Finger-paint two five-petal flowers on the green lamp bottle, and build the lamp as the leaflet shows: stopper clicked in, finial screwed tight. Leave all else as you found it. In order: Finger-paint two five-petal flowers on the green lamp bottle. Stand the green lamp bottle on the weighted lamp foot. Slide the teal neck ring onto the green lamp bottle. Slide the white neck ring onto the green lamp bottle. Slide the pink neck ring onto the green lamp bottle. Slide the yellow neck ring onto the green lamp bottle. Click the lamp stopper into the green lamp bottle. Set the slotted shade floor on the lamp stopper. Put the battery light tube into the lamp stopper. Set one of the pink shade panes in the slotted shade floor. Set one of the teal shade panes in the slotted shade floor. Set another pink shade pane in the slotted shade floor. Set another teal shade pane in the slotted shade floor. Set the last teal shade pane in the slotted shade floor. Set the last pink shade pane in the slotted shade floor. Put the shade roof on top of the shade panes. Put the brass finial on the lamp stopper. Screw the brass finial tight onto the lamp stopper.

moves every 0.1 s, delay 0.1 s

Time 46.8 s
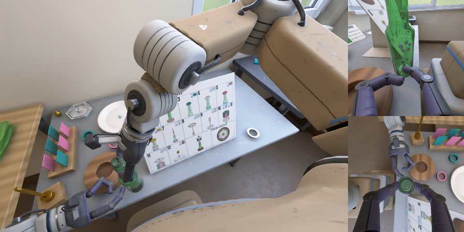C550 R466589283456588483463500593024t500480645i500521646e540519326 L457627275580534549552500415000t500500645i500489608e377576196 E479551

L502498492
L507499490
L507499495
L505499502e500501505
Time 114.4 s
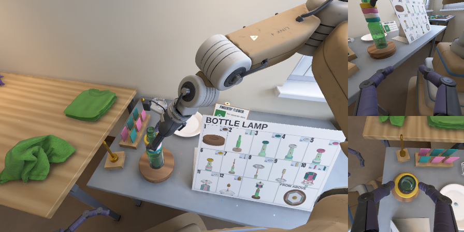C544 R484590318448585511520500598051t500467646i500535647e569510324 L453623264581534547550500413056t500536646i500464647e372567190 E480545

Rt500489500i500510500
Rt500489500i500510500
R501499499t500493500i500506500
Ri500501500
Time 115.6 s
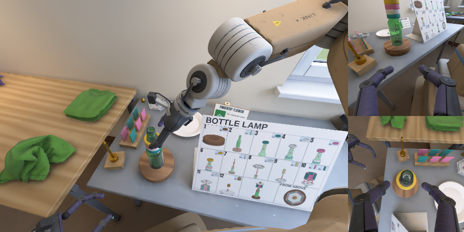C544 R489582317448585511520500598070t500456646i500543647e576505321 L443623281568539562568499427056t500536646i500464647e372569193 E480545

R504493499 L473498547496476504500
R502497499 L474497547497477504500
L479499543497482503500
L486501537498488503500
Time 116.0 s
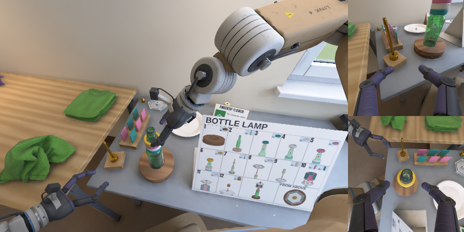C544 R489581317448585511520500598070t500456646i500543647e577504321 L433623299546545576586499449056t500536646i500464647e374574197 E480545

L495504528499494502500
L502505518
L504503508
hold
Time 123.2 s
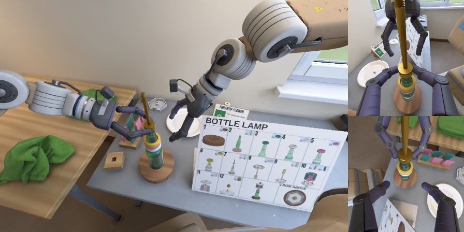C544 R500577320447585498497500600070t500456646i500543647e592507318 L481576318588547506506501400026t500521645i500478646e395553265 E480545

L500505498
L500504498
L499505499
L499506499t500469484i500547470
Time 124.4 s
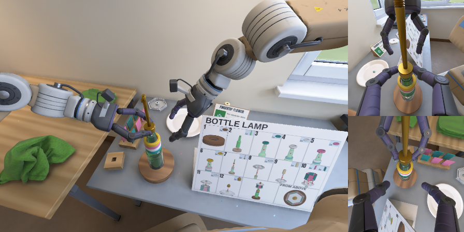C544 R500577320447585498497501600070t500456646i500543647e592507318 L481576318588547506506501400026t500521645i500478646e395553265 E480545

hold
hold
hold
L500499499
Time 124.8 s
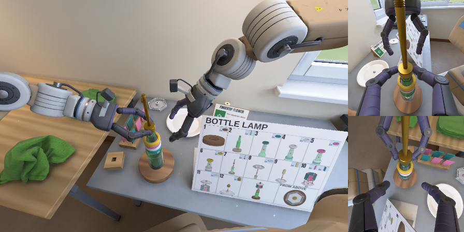C544 R500577320447585498497500600070t500456646i500543647e592507318 L481576318588547506506501400026t500521645i500478646e395553265 E480545

L500501498
L500501498
L499500499
hold
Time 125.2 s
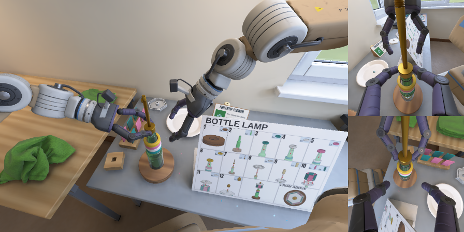C544 R500577320447585498497500600070t500456646i500543647e592507318 L481577318588547506506501400026t500521645i500478646e395553265 E480545

L500499498
hold
hold
hold
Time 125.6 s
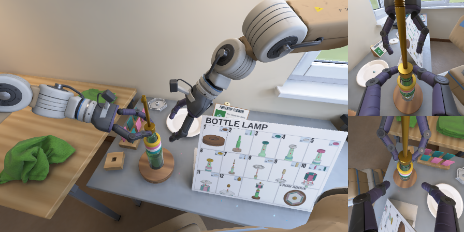C544 R500577320447585498497500600070t500456646i500543647e592507318 L481577318588547506506501400026t500521645i500478646e395553265 E480545

hold
L499499498
hold
L499499498
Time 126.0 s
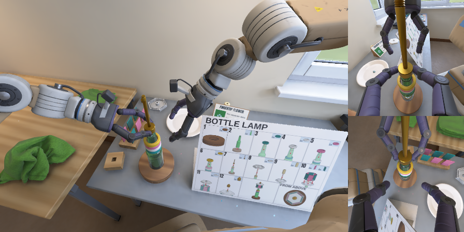C544 R500577320447585498497500600070t500456646i500543647e592507318 L481577318588547506506501400026t500521645i500478646e395553265 E480545

hold
hold
Lt500476489i500538480
Lt500491497i500514495
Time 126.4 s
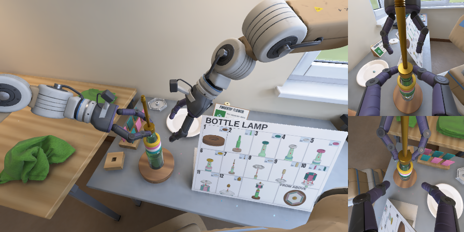C544 R500577320447585498497500600070t500456646i500543647e592507318 L481577318588547506506501400026t500521645i500478646e395553265 E480545

Lt500501500i500499500
Lt500503500i500497500
Lt500505500i500496500
Lt500510500i500492500
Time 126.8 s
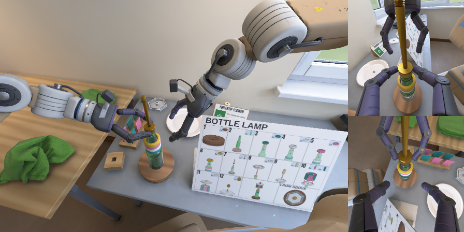C544 R500577320447585498497500600070t500456646i500543647e592507318 L481577318588547506506501400034t500524645i500474646e395553265 E480545

Lt500508501i500492500
Li500495500
hold
hold
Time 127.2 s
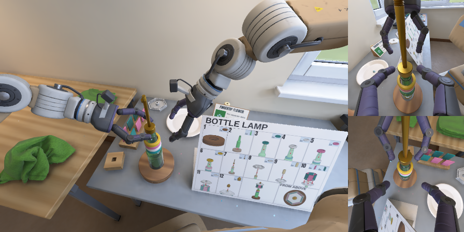C544 R500577320447585498497500600070t500456646i500543647e592507318 L481577318588547506506501400048t500532646i500468646e395554265 E480545

R505498506500504500500t500506500i500494500 L494495498
R511498514500508499500t500512500i500488500 L487492498
R517499522500514499500t500512500i500488500 L482490497
R522499529500520500500t500504499i500493499 L481489497
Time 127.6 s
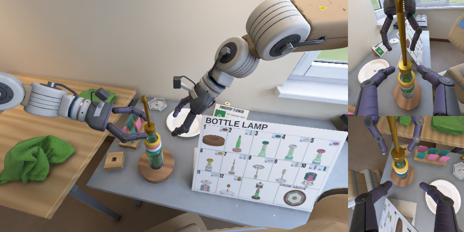C544 R503577325448585502505501600056t500464646i500536647e594508317 L477575318588547506506501400048t500532646i500468646e393552264 E480545

R526499534500525500500t500516496i500477494 L484489497
R526498534500527499500t500506499i500491498 L489491498
R524498532500525499500t500517496i500478494 L494495498
R522499529500521499500t500494502i500510503e504498497
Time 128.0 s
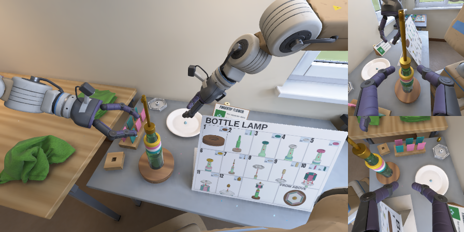C544 R514577340452585520540501592028t500476644i500520644e600510315 L471572317588547506507501400048t500532646i500468646e390550263 E480545

R517499522501515499500
R511498515501509500500
R505498506
hold
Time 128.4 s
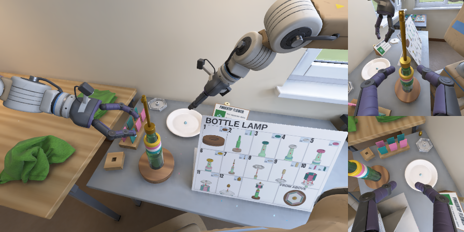C544 R521577349456585528557502582042t500470646i500529647e603510313 L471572317588547506506501400048t500532646i500468646e390549262 E480545

hold
hold
hold
hold
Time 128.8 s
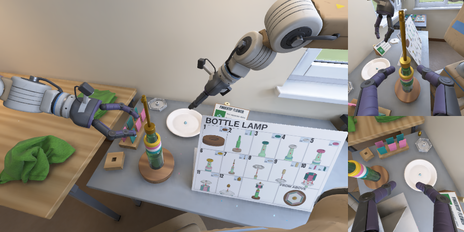C544 R521577349457585529557501582043t500470646i500530647e603510313 L471572317588547506506501400048t500532646i500468646e390549262 E480545

hold
hold
B503503505
B509511518
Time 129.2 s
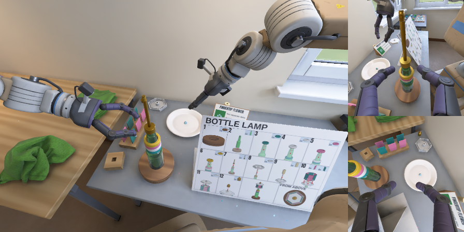C544 R521577349457585529557501582043t500470646i500530647e603510313 L471572317588547506506501400048t500532646i500468646e390549263 E480545

B518522535
B525532549
B529539559
B530540561
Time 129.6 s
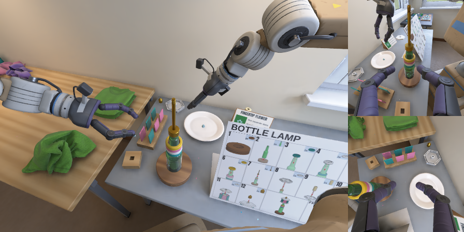C544 R519577349457585528557501582043t500470646i500530647e605509311 L470572317588547506506501400048t500532646i500468646e392549264 E480545

B529538559
R502498498 B523531548
B516521532
B508509515
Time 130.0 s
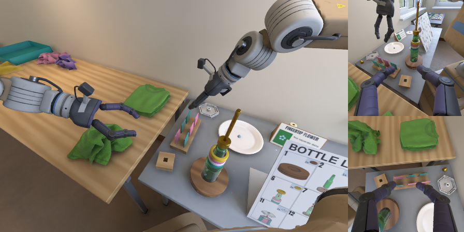C544 R521577349457586529557501582043t500470646i500530647e606510311 L472572317588546506506501400048t500532646i500468646e393549263 E480545

hold
hold
hold
hold
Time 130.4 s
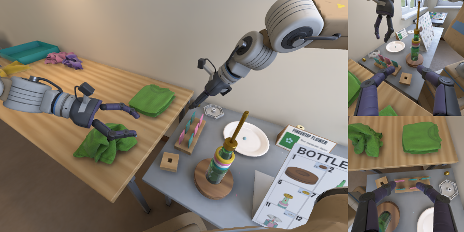C544 R520577349456585529557501582043t500470646i500530647e602510313 L471572317588547506506501400048t500532646i500468646e389549262 E480545

hold
hold
hold
R506504506500503500500
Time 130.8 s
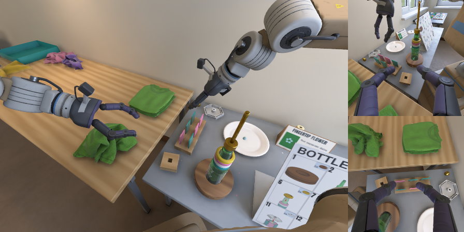C544 R520577349457585529557501582043t500470646i500530647e602510313 L471572317588547506506501400048t500532646i500468646e390549262 E480545

R512511515500507500500
R518519524500513500500
R524525531500519499500
R528529536500525499500
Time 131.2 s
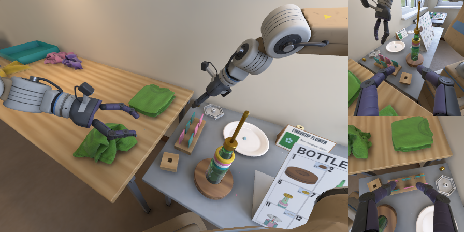C544 R528585360463586535571502571043t500470646i500530647e603514315 L471572317588547506506501400048t500532646i500468646e390549262 E480545

R529530538500528499500
R529530538501530499500
R530531539501532499500
R529531539501532499500e476514515
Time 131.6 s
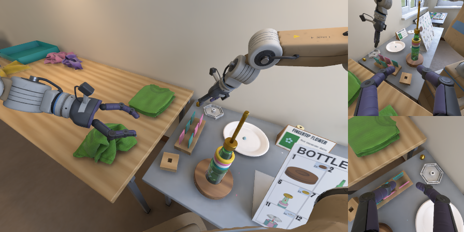C544 R541599377482587547594501534043t500470646i500530647e599521319 L471572317588547506506501400048t500532646i500468646e390549262 E480545

R529531540501531499500e471515516
R529530540501529499500e468519516
R529530539501527499500
R525529533501521500500
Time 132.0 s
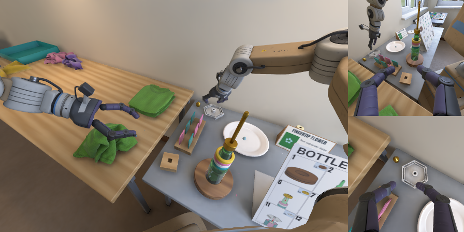C544 R553612393502587549600500496043t500470646i500530647e590526324 L471572317588547506506501400048t500532646i500468646e390550262 E480545

R519526526501515500500
R512523516501509500500
R505518506
R501510500
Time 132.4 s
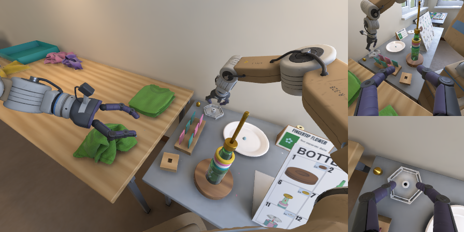C544 R560624403511587548597500477043t500470646i500530647e579536327 L471572317588547506506501400048t500532646i500468646e390550262 E480545

hold
hold
hold
R499505499
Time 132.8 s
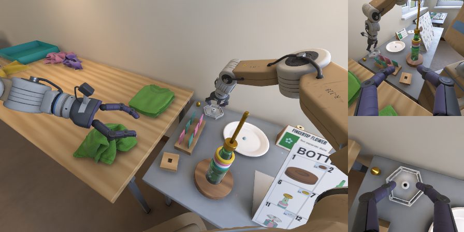C544 R560626403511587549597500477043t500470646i500530647e579538328 L471572317588547506506501400048t500532646i500468646e390550262 E480545

R498513499
R498517499
R499518498
R499516498
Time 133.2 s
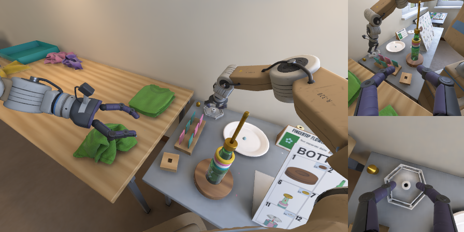C544 R560632403511587548597500477043t500470646i500530647e577542328 L471572317588547506506501400048t500532646i500468646e390550262 E480545

R500512498
R500505499e496511499
hold
hold
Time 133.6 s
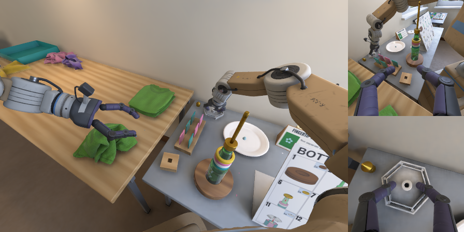C544 R560637403511587548597500477043t500470646i500530647e575546328 L471572317588547506506501400048t500532646i500468646e390549262 E480545

Rt500505500i500495500
R500498498
Rt500505500i500495500
Rt500505500i500495500
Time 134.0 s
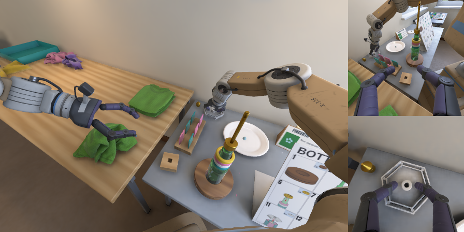C544 R560637403511587549597500477036t500474646i500526647e575547328 L471572317588547506506501400048t500532646i500468646e390549262 E480545

Rt500505500i500495500
Rt500505500i500495500
Rt500505500i500495500
Rt500505500i500495500
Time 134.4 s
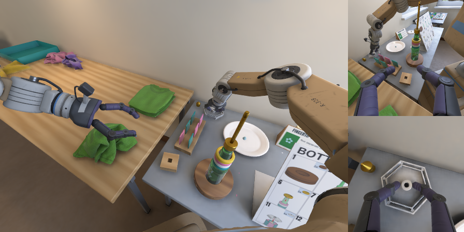C544 R560637403511587549597500477023t500480646i500520647e575547327 L471572317588547506506501400048t500532646i500468646e390549262 E480545

Rt500505500i500495500
Rt500501500i500499500
Rt500505498i500492497
Rt500510496i500484494
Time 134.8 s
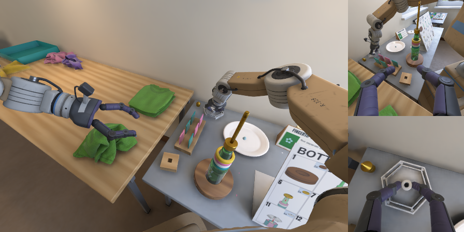C544 R560637403511587549597500477020t500482646i500519647e575547328 L471572317588547506506501400048t500532646i500468646e390549262 E480545

Rt500514494i500479491
hold
Rt500514494i500480491
hold
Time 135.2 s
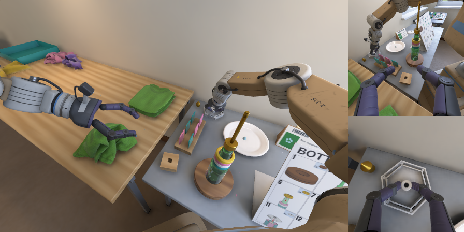C544 R560637403511587549597500477017t500484646i500517646e575547327 L471572317588547506506501400048t500532646i500468646e390549262 E480545

Ri500480492
hold
hold
R500497498
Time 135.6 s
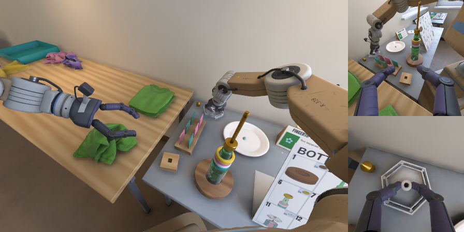C544 R560637403511587549597500477017t500484646i500517646e575547327 L471572317588547506506501400048t500532646i500468646e390549262 E480545

hold
hold
hold
R500491498
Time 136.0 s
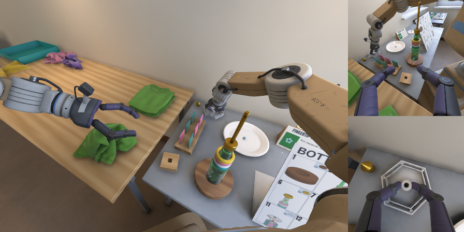C544 R560637403511587549597500477017t500484646i500517646e575547327 L471572317588547506506501400048t500532646i500468646e390549262 E480545

R500484498
R496482495500498500500
R492484492500495500500
R491489491500494499500
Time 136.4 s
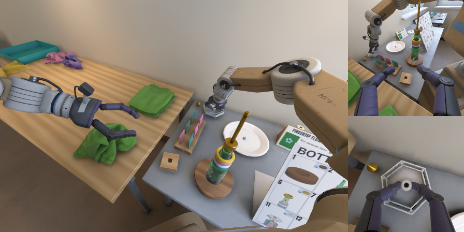C544 R558631402509587549598500481017t500484646i500517646e579542327 L471572317588547506506501400048t500532646i500468646e390549262 E480545

R491494492500495499500
R494497495500497500500
hold
R500498498
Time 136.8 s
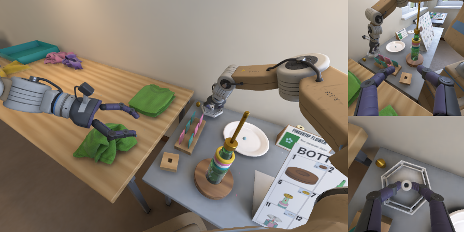C544 R556630400507586550599500486017t500484646i500517646e580541327 L471572317588547506506501400048t500532646i500468646e390549262 E480545

hold
R500497498
R500493499e496499500 L499494498e504497502
R500486499e496493500 L499487498e506492503
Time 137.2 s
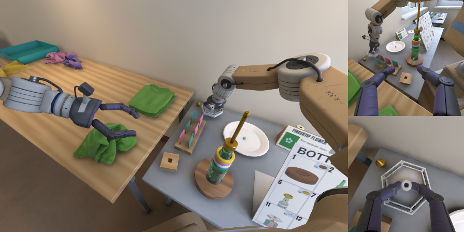C544 R556629400507587550599500486017t500484646i500517646e580541327 L471572317588547506506501400048t500532646i500468646e390550262 E480545

R500478498e497486499 L500480498e507485503
R500473498e498482499 L500474498e508480504
R499472498e497480499 L500472498e507478504
R499477498e495483499 L500478498e506480503
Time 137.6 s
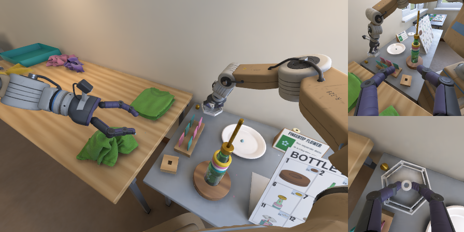C544 R555627401507586550599500485017t500484646i500517646e580541328 L471570318588547506506501400048t500532646i500468646e392551264 E480545

R499477499e495483499 L500478498e505479502
R500477499e495482499 L500477498e505479502
R500478498e496483499 L500479498e505479502
R500479497e495484499 L500480498e505480502
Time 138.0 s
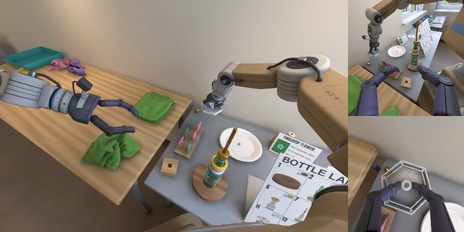C544 R555628402507587550599500486017t500484646i500517646e580542328 L470570319588547506506501400048t500532646i500468646e394552265 E480545

R500481498e495484500 L500481498e505481502
R499486498e494489500 L500487498e505486502
R500494498 Le504493502
hold
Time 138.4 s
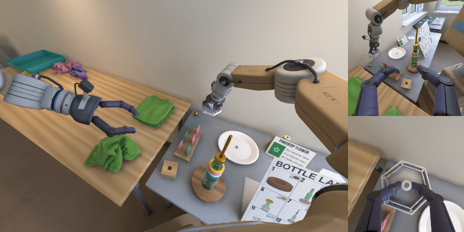C544 R555629403507587550599500486017t500484646i500517646e579544328 L470572319588547506506501400048t500532646i500468646e394554266 E480545

hold
hold
hold
B499499500
